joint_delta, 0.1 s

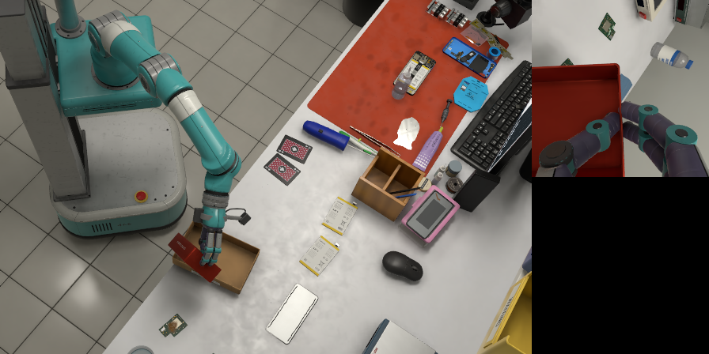R joints 66 57 42 -65 54 28, 212 -664 196, -26 -79 -55, 23 -61 76, 0, tips 0 -6 121, 10 5 123, -10 5 123. Torso joints 431. Camera 113 -1154 1620, 17 42 -89, 98 -19 10

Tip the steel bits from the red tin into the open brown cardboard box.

R472521502400513508501t500524484i500481490m500479488
